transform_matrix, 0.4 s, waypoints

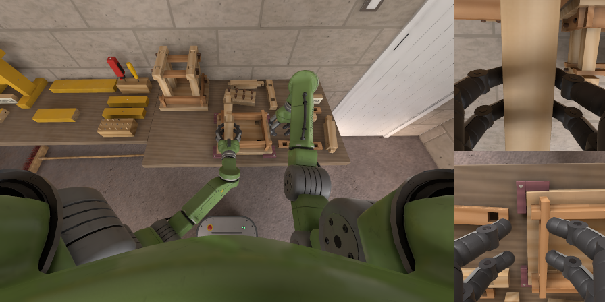R 514 -240 200, -1 0 -100, -3 100 0, 32, tips 18 -24 147, 18 24 146, -18 24 147, -18 -24 147. L 547 -8 167, 99 0 -15, 0 100 1, 35, tips 18 25 146, 18 -26 146, -18 -26 146, -18 25 146. Base. Head 0 63. Camera 96 -1 818, 45 0 -89, 0 -100 0
right matrix: -1.000 -0.025 -0.011 0.514 -0.025 1.000 0.005 -0.240 0.010 0.005 -1.000 0.200; gripper: 0.032; thumb: 0.018 -0.024 0.147; index: 0.018 0.024 0.146; middle: -0.018 0.024 0.147; ring: -0.018 -0.024 0.147
left matrix: -0.151 -0.003 0.989 0.547 0.008 1.000 0.005 -0.008 -0.989 0.008 -0.151 0.167; gripper: 0.035; thumb: 0.018 0.025 0.146; index: 0.018 -0.026 0.146; middle: -0.018 -0.026 0.146; ring: -0.018 0.025 0.146
base: 0.000 0.000 0.000
head: 0.000 1.100

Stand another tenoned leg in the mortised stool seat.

right matrix: -1.000 -0.025 -0.011 0.514 -0.025 1.000 0.004 -0.240 0.011 0.004 -1.000 0.200; index: 0.018 0.024 0.147
left matrix: -0.150 -0.004 0.989 0.546 0.008 1.000 0.005 -0.008 -0.989 0.009 -0.150 0.158; gripper: 0.021; thumb: 0.018 -0.002 0.135; index: 0.018 0.014 0.126; middle: -0.018 0.014 0.126; ring: -0.018 -0.013 0.128
